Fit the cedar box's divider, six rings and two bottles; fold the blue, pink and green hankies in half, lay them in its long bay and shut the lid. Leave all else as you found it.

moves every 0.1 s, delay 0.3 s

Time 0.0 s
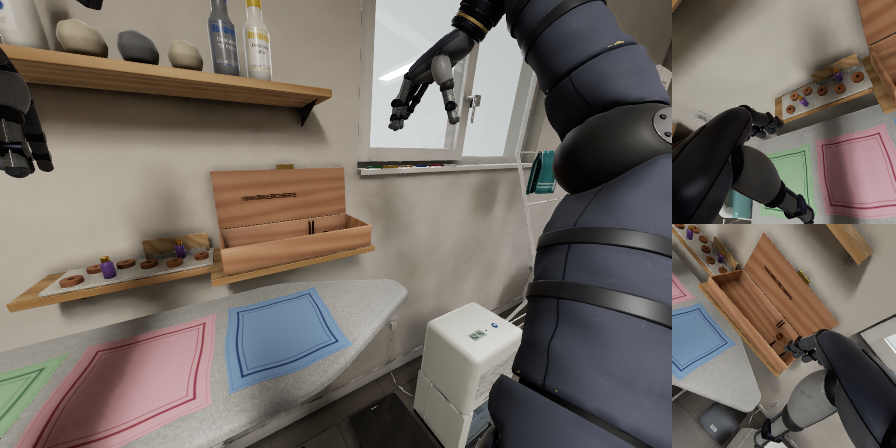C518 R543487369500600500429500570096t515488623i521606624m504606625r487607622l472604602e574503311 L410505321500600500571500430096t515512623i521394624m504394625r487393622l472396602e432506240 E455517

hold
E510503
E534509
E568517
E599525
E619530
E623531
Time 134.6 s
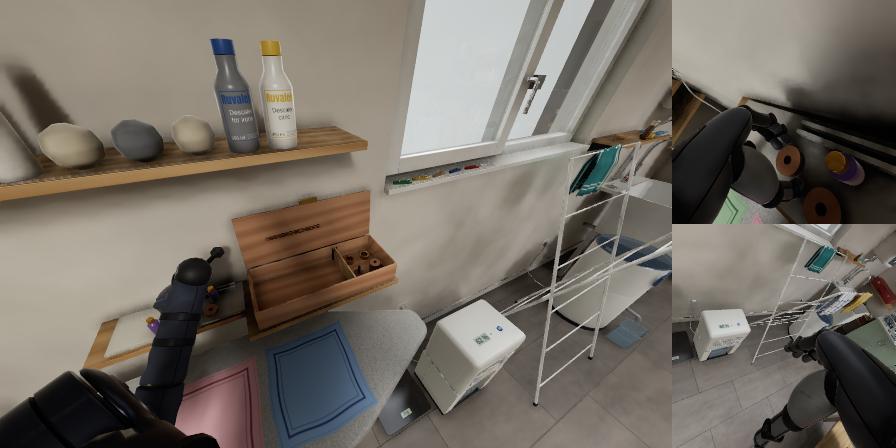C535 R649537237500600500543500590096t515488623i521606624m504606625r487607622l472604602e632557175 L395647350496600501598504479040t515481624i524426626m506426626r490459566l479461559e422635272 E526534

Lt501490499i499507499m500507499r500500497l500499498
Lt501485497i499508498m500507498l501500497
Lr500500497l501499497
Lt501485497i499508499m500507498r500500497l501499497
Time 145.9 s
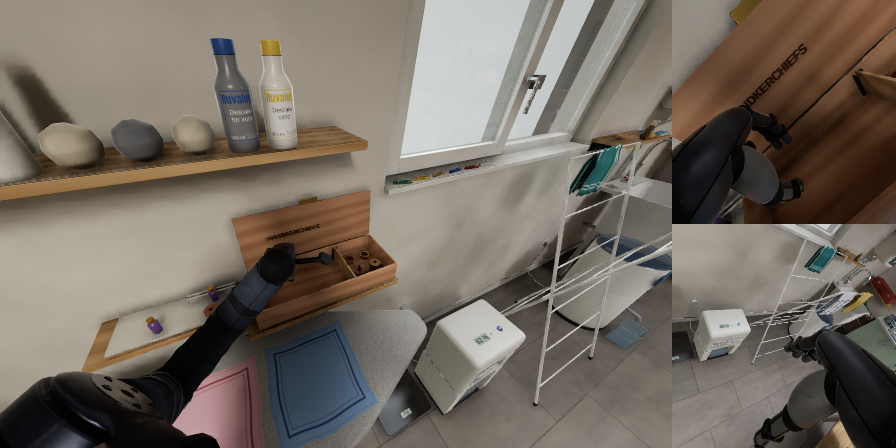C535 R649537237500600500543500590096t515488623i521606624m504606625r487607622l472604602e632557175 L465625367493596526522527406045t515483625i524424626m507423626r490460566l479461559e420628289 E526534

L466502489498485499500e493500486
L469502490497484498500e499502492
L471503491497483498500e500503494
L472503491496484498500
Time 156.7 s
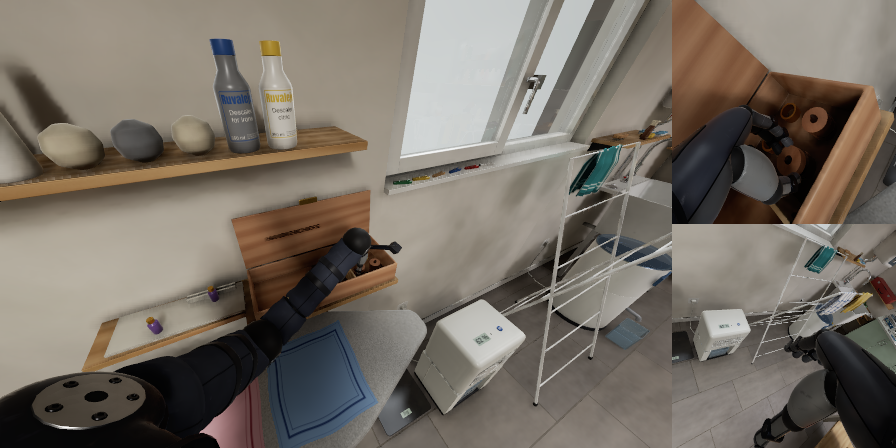C535 R649538237500600500543500590096t515488623i521606624m504606625r487607622l472604602e632557175 L523640388500600503489503401030t514476624i524431625m506432625r490457556l478458551e463622312 E526534

Lt500493499i500503500m500503499
Lt500499500i500501500m500501500
Lt500501500i500499500m500498500
Lt500502500i500497500m500497500
Lt500503500i500496500m500496500
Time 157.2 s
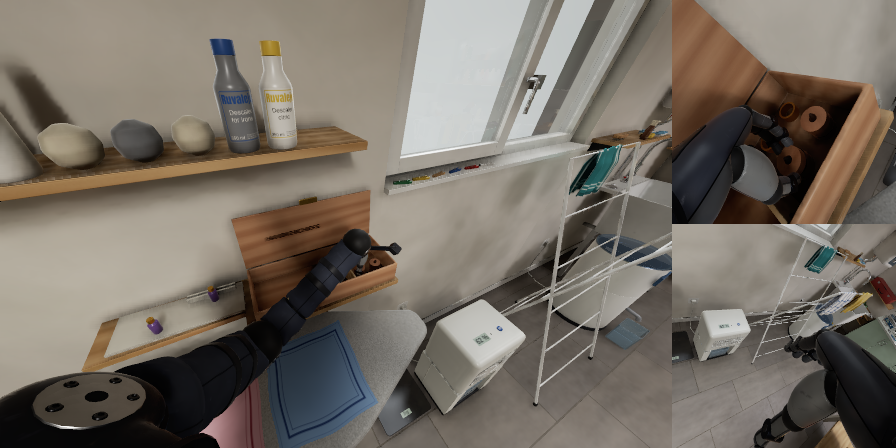C535 R649538237500600500543500590096t515488623i521606624m504606625r487607622l472604602e632557176 L523640388500600503489503401030t514476624i524430625m506432625r490457556l478458551e463622312 E526534

Lt500504500i500495500m500494500r500501502l500501501
Li500497500r501504503l500501504
Lt501502500i500499500r500501505l500501503
Lr500501503l501501505
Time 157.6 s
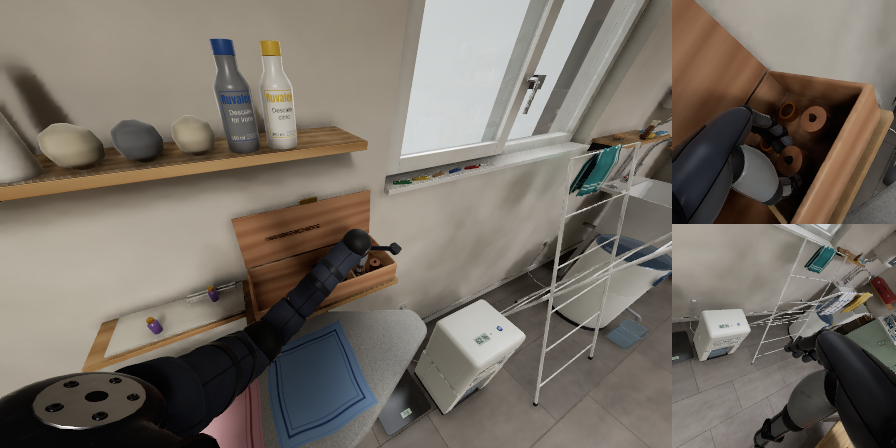C535 R649538237500600500543500590096t515488623i521606624m504606625r487607622l472604602e632557176 L523640388500600503489503401036t514479625i524427625m506429626r490457556l478458551e463622312 E526534

Lr500499505
Ll501501504
Lr500499503
Lr500500502
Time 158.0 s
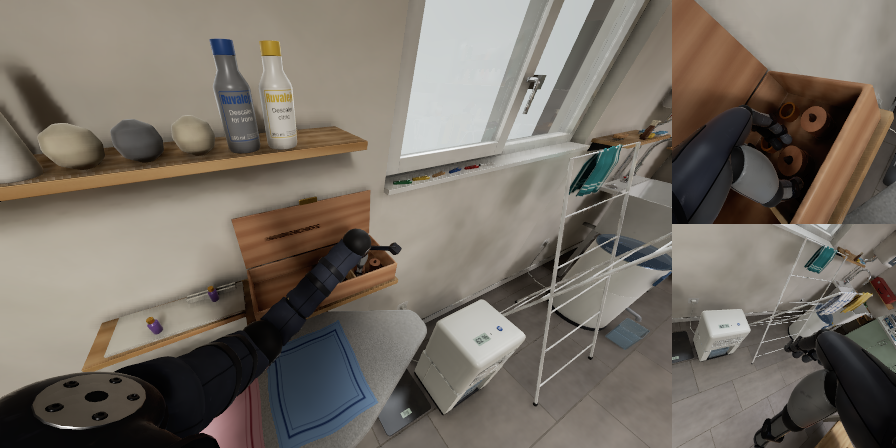C535 R649538237500600500543500590096t515488623i521606624m504606625r487607622l472604602e632557176 L523640388500600503489503401043t515482625i524425625m506424626r490459561l478460556e463622312 E526534

hold
Lr500501501
L500498499r500501501
L500493499
L499487500
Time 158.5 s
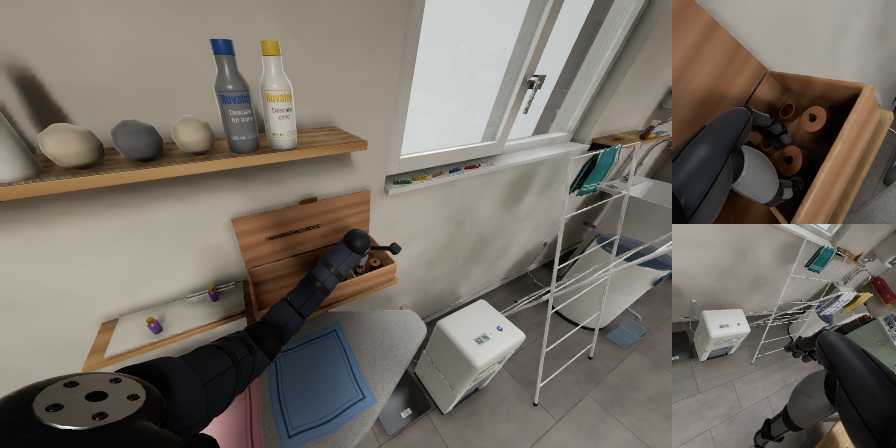C535 R649538237500600500543500590096t515488623i521606624m504606625r487607622l472604602e632557176 L523640388500600503489503401043t515482625i524425625m506424626r490459565l479461559e463622312 E526534

L498483500
L494481498502500499500
L488479496505500499500
L480479493508500500500
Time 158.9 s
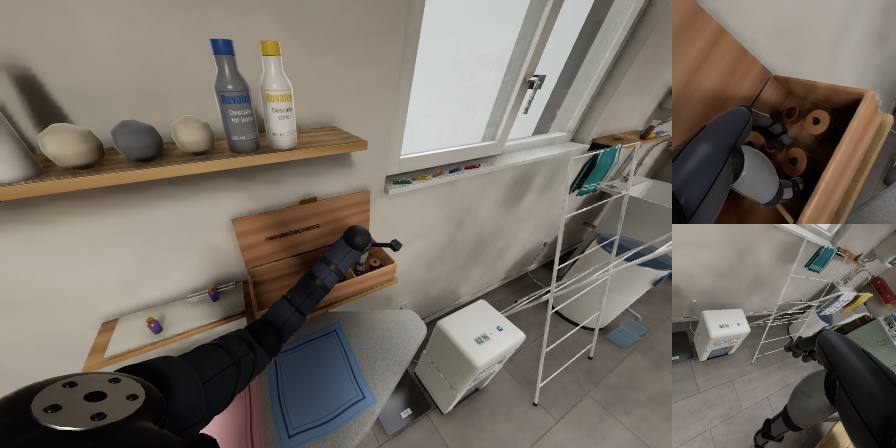C535 R649538237500600500543500590096t515488623i521606624m504606625r487607622l472604602e632557176 L523635388500600503489503401043t515482625i524425625m506424626r490460566l479461559e463620313 E526534

L472479490509499499500
L466484488508497499500t500496500i500502500m500502500
L460492486506495500500t500492499i500504500m500504499r500500498l500500499e466508488
L457498485504494500500t500498500i500501500m500502500r499500500l500500501
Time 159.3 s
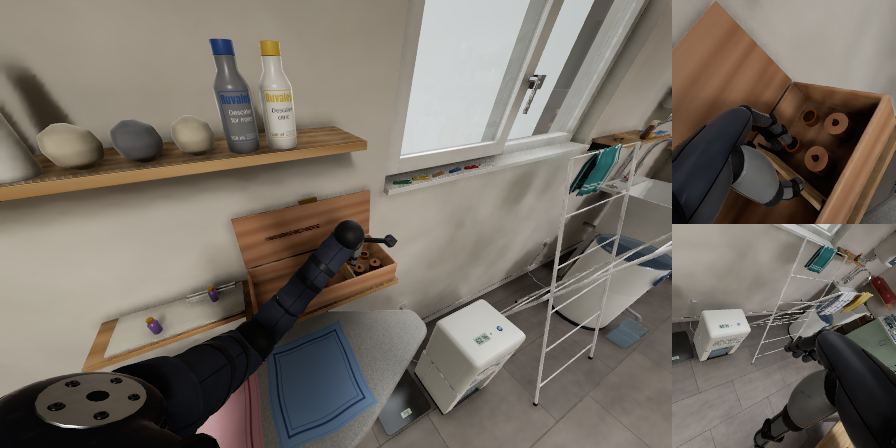C535 R649538237500600500543500590096t515488623i521606624m504606625r487607622l472604602e632557175 L516627386501599513489513401043t515482625i524425625m506424626r490460566l479461559e459622312 E526534

L456500486503494500500t500494499i500504499m500504499r500500499l500500499
L456500486502494501500t500499500i500501500m500501500r500500501l500500501
L456500485502493501500t500494499i500504499m500503499r500500499l500500499
L456500484502493500500t500501500i500499500m501500500r500500501l500500501
